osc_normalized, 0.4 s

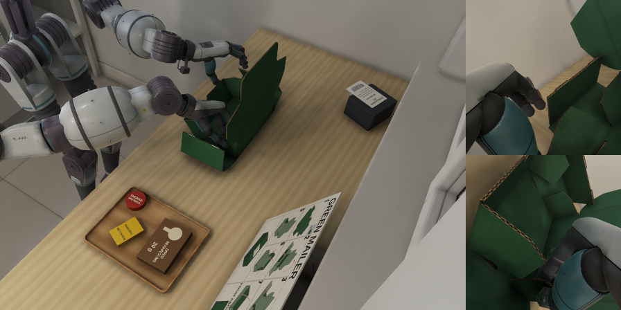R 645 -36 52, 57 -17 -80, 27 96 -1, 0, tips 15 47 152, 29 63 155, 7 66 152. L 549 228 82, 37 28 -88, -54 -71 -45, 85, tips 21 -5 153, 30 -111 154, 6 -111 154. Base. Camera 945 -738 928, -23 59 -78, 92 39 2

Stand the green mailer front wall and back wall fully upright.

[0.000, 0.000, 0.000, 0.000, 0.000, 0.000, 1.00, 0.000, 0.000, 0.000, 0.000, 0.000, 0.000, 0.000, 0.000, 0.000, 0.246, -0.037, 0.007, -0.054, 0.050, -0.070, -0.41, 0.000, 0.000, 0.000, 0.000, 0.000, 0.000, 0.000, 0.000, 0.000, 0.000, 0.000, 0.000]
